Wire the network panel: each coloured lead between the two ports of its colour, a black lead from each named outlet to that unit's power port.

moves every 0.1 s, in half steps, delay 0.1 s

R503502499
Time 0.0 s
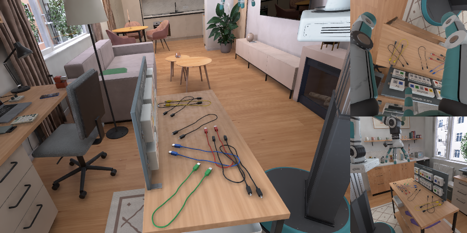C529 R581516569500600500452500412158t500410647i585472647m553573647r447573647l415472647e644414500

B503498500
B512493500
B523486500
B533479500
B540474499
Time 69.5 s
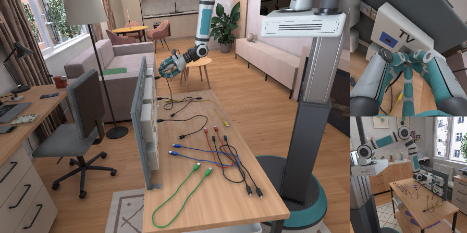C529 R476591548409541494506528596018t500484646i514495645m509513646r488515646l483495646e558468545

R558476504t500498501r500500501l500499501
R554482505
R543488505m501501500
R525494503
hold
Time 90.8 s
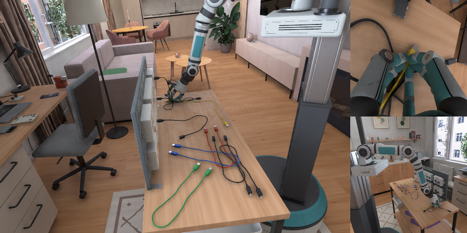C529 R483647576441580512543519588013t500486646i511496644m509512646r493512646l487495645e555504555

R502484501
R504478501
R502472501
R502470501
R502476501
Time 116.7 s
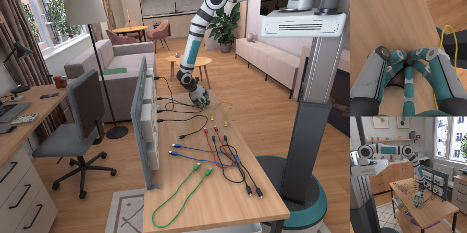C529 R535648554547582532532518407022t500481647i520494646m511516647r490515646l483493646e549505530

Rt500504500i496501500r501497501l503502501
R504504501t500502499i498501499m499498499r500498499l501501499
Rt500503498i495501498m497496498r502496498l504502498
Rt500503499i496501498m497496498
hold
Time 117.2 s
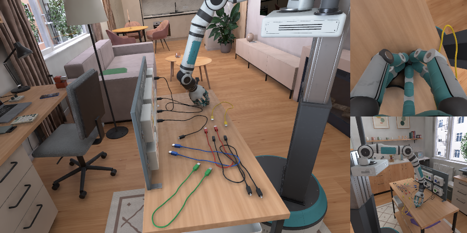C529 R535648554547582532533518407012t500487645i514495645m508511646r493512646l487494646e549505530

R502498501l503503499
R502496501
R502494501t500502499
R502490501r501496498
R502486501
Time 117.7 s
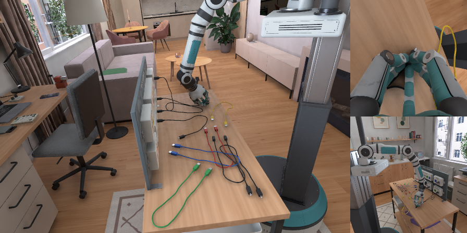C529 R535647554547582532533518407010t500488646i513496645m508510646r493512646l487494646e549505530

R502482501
R502478501i498501500m498498499r501496499
R502472501
R502470501
R504482501
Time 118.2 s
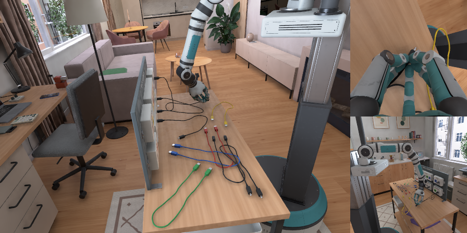C529 R535641554547582532533518407009t500488646i512496645m508510646r494511646l487494646e548499530

Rl504503498
hold
hold
hold
R495478496
R488456491500498500500
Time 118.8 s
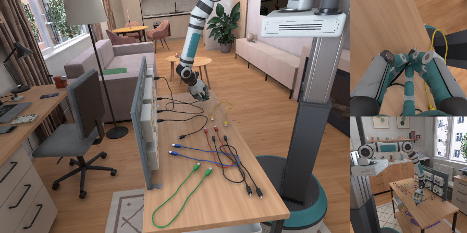C529 R535639554547582532533518407009t500488646i512496645m507510646r494511646l487494646e549496530

R484446486500488500500
R485446484502476501500
R485450482504468501500
R488456481504464501500
R489462479502462501500
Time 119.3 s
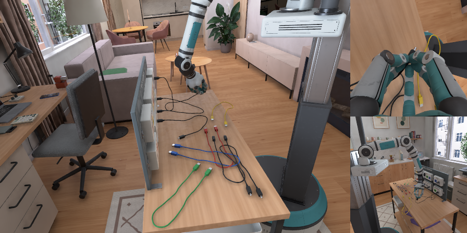C529 R530624550539582542550520415009t500488646i512496645m507510646r494511646l487494646e550484524

R489466479503464499500
R489470479504464499500
R490474479504464501500
R491476478501464503500
R491478478502464501500
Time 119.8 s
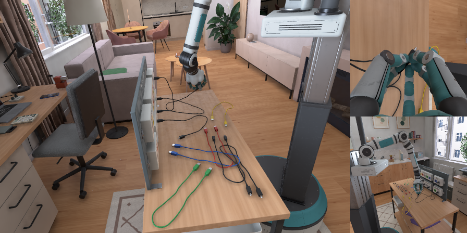C529 R526616544522580555575522438009t500488646i512496645m507510646r494511646l487494646e553474514

R493482478504464501500
R493486478504464501500
R493486478504464501500
R494488476501464503500
R494492476501462503500
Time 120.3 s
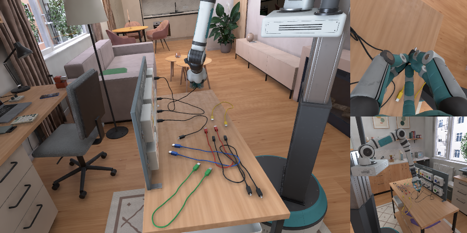C529 R522611538501579562592524468009t500488646i512496645m507510646r494511646l487494646e556467507

R493492478504462501500
R494494476504464501500
R494494476502464501500
R494496476502464501500
R494498476504464501500
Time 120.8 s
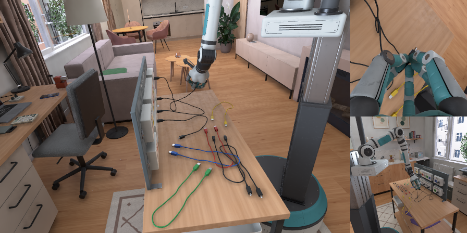C529 R519609531479577560597525502009t500488646i512496645m507510646r494511646l487494646e559463501

R493500478503464503500
R492500476501464503500
R494502476502464501500
R494504476504462501500
R491506478504462501500
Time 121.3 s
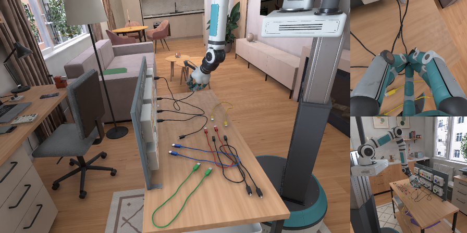C529 R516609524458575551590525536009t500488646i512496645m507510646r494511646l487494646e560462498

R492506476502464501500
R492506476501464503500
R490508475501462503500
R489510477502464501500
R487510476502464501500
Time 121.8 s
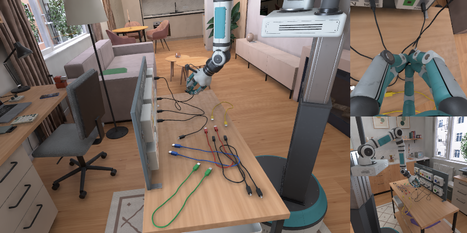C529 R512610517442574535572525565009t500488646i512496645m507510646r494511646l487494646e560464498

R485512476501462503500
R485514476503462503500
R486514474504464501500
R482514474502464501500
R482516474502464501500
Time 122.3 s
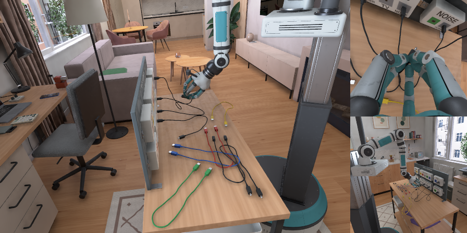C529 R507614509433572516545523586009t500488646i512496645m507510646r494511646l487494646e557467501

R480518474502462501500
R475520474501462503500
R472524473501466503500m498498499
R457528467502474501500t500499501i501500501m500501501r499501501l499500501
R442534460500484500500i499500500m499500500r500499500l501500500
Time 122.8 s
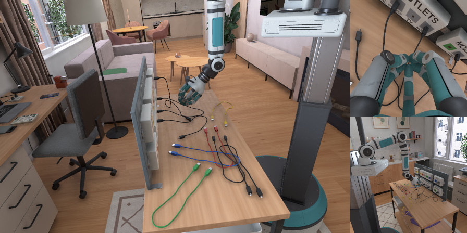C529 R500618501430571496516522596007t500488645i512496645m507509645r493510646l488496646e554473506

R435534463t500501499i497501498m498498498r502497498l503501498
R435528474t500500501i500500501m500500501r500500501l501500500
R443520486t500501499i499501499m499498499r501498499l502501499
R458512493t500502499i497501499m498497498r502497498l504501498
R480506497t500500501i499500500m500501500r500501500l500501500
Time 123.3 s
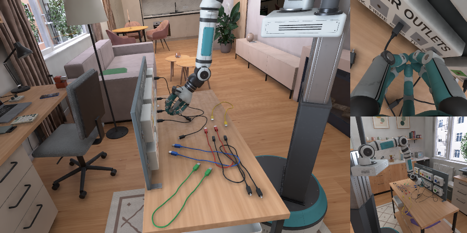C529 R482627493431572491510521597008t500488646i512496646m507510646r493510646l488496646e551484504

Rt500499501i500500501m500501501r500501501l500500501
R502500501
hold
R506500502503498499500t500499500i501500500m501501500r499501500l499500500
R519494505510490495500t500495500i504499500m503504500r497504500l496499500
R531486507520480492500t500493500i507498500m505506500r496506500l493498500
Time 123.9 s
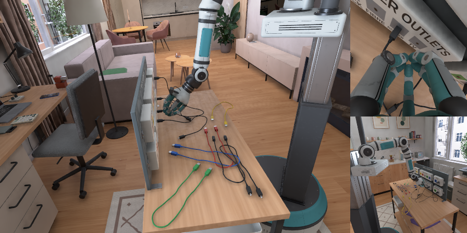C529 R480627493431572491509521597010t500487647i512496647m507511647r492511647l487496647e551485504

R531486509529470489500m504505500r496505500l494498500
R526490510535462487500
R524494511535458487500
R521494512535458487500
R521494514533456486500
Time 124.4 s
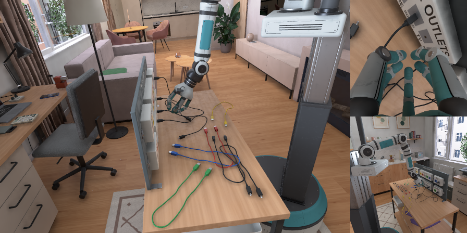C529 R488624495441581493481495598024t500480647i519494647m512516647r488516647l481494647e553477505

R519496513531454486500
R519498513528454487500
R517496512528454487500
R518498515526452486500
R516500514521454482500
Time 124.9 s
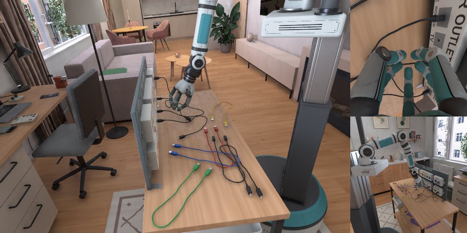C529 R493623498455589495440474576025t500480647i519494647m512516647r488516647l481494647e554472507

R515500516513466469500
R515500518509476458500
R514500520508468467500
R515502518508454479500
R514502516507446486500
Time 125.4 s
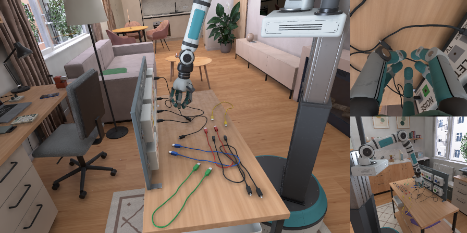C529 R497624503482598496413486547025t500480647i519494647m512516647r488516647l481494647e554472511

R512504513507444486500
R510504514505444487500
R510506514500446487500
R510506514498446487500
R508508513498444489500
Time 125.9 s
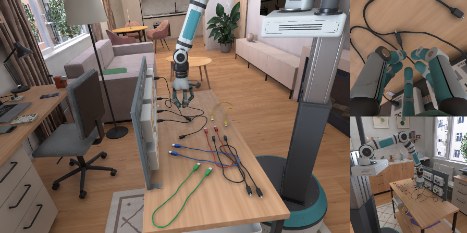C529 R500625507498600495400498497025t500480647i519494647m512516647r488516647l481494647e552474514

R506510513496444488500
R505510510494446487500
R503510510491446490500
R501514509491446490500
R497520509492452493500
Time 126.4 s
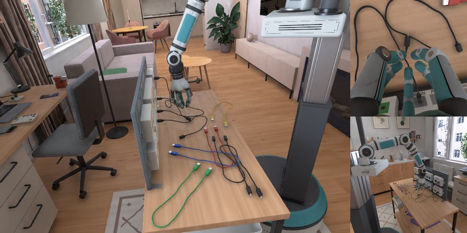C529 R502627509513599492416507447025t500480647i519494647m512516647r488516647l481494647e550481517

R494524506491464495500
R496516505494480498500
hold
hold
R503500499
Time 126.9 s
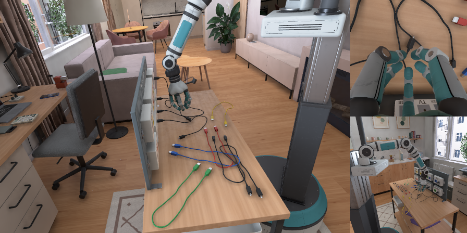C529 R500631511519598491434506425025t500480647i519494647m512516647r488516647l481494647e549488519

hold
hold
R512520496499498497500
R521542490499496497500
R521552490499496497500
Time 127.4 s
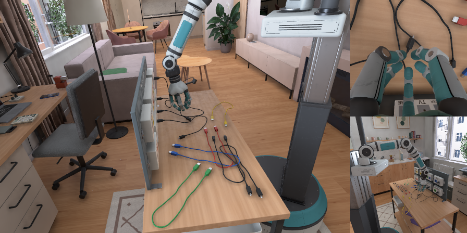C529 R501632510520598491434507425025t500480647i519494647m512516647r488516647l481494647e549489518

R515548493499496497500
R510540495499498497500
R507530498t500502500i498501500m499498500r502498500l503501500
R502516501t500506500i495502500m497496500r504495500l505502500
R499506502m497496500
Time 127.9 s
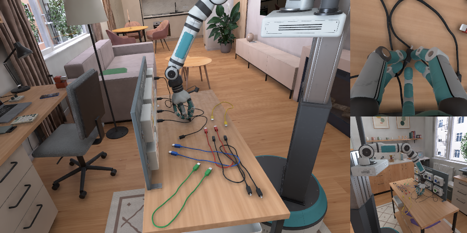C529 R504643508523597491436508423025t500480647i519494647m512516647r488516647l481494647e548500517

R499504502t500504498i494502497m496495497r504495497l506502497
Rt500504498i494502497m496495497r504494497l507502497
Ri495501498m497496498
R502498501
R502496501l504503498
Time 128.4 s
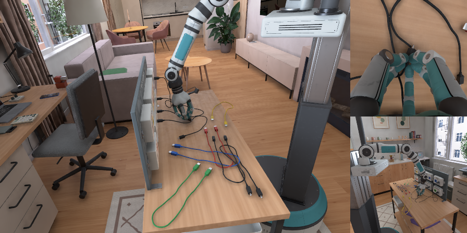C529 R504645509522597491436508423010t500487646i512496645m507510645r493512646l487494646e548501517

R502494501
R502490501
R502488501
R502484501
R502478501
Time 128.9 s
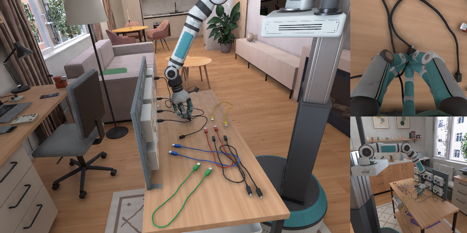C529 R504643509522597491436507423010t500487646i511496645m507510645r493512646l488494646e548499517

R502476501
R503480499
R502488501
R504496501
hold
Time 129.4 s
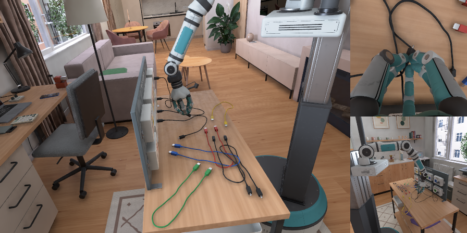C529 R504638508522597491436507423010t500487646i511496645m507510645r493512646l488494646e548494517

hold
R503496497502512501500
R506490496506526502500
R506488494507534505500
R506492494507536505500
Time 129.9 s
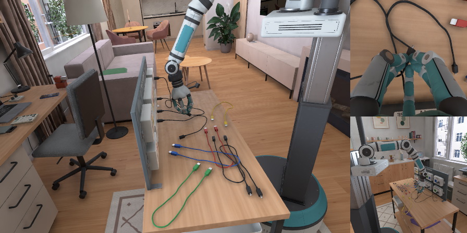C529 R504636508520598491427509432010t500487646i511496645m507510645r493512646l488494646e549492517

R506494496505536504500
R506494496505536504500
R504494495505536504500
R504494495505536504500
R504494495505536504500
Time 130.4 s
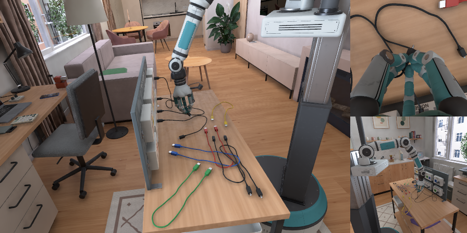C529 R505634506513599490408508462010t500487646i511496645m507510645r493512646l488494646e549486516

R504494495504536506500
R504496495504536506500
R503496497502536505500
R501494496502536505500
R504494495502536505500
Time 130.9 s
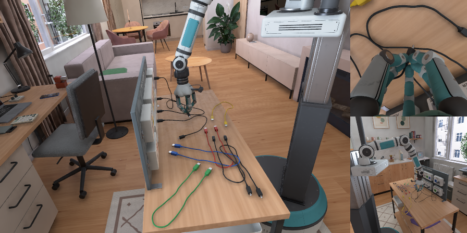C529 R505633505506599491400505492010t500487646i511496645m507510645r493512646l488494646e550482515

R502496494502536505500
R502498494501536504500
R502496494500536506500
R504496495500536506500
R502496494500536506500
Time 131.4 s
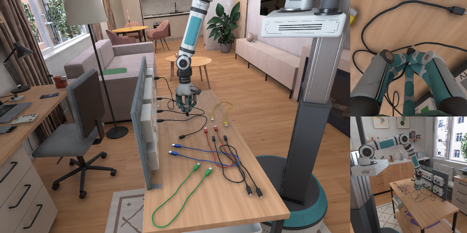C529 R505631503497600492405500530010t500487646i511496645m507510645r493512646l488494646e551479513

R501496496500536506500
R499496496498536506500
R500496494498536506500
R500496494497536508500
R500496494497534509500
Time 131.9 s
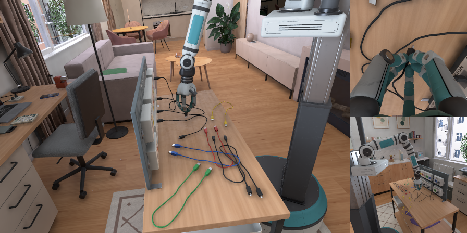C529 R504630501489599493421496561010t500487646i511496645m507510645r493512646l488494646e552476511

R500498494500526517500
R498498493501518526500
R500496494501516528500
R498496493499518525500
R498498495495524519500
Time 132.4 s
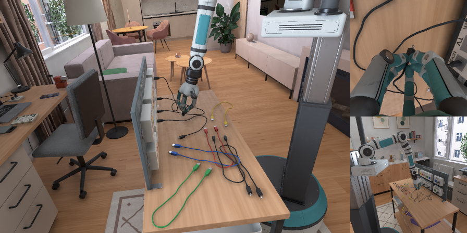C529 R502629499469595497438482576010t500487646i511496645m507510645r493512646l488494646e553474508

R498498495491530514500
R496498494488534510500
R495498496488534510500
R495498496488532510500
R493498495486532510500
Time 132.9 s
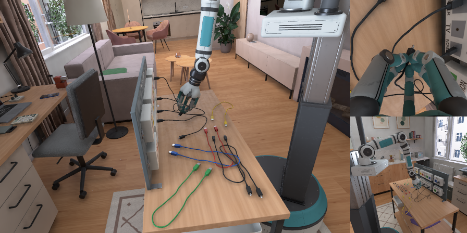C529 R500628498458591499462483591010t500487646i511496645m507510645r493512646l488494646e554474504

R491500495484532509500
R491500495485532512500
R491498495485532512500
R491498495483532511500
R488500493483530513500
